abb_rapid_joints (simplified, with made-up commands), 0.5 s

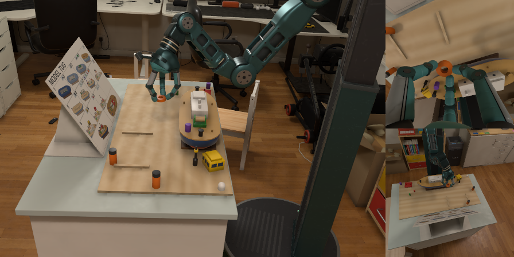R joints -22 28 108 23 -100 155, 489 214 171, 1 0 -100, -52 -86 -1, 27, tips 0 -37 154, 13 7 153, -12 7 152. Torso joints 667. Base. Camera 105 1292 716, 21 -84 -51, -96 -28 6
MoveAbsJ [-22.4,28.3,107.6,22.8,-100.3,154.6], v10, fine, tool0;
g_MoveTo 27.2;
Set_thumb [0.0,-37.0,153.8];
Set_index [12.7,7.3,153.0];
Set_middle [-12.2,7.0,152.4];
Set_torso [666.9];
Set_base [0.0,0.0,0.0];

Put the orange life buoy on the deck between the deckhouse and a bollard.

MoveAbsJ [-8.2,17.7,126.5,23.8,-108.1,157.4], v300, fine, tool0;
g_MoveTo 12.5;
Set_thumb [0.0,-32.6,152.9];
Set_index [8.5,4.8,151.1];
Set_middle [-10.6,6.3,151.7];
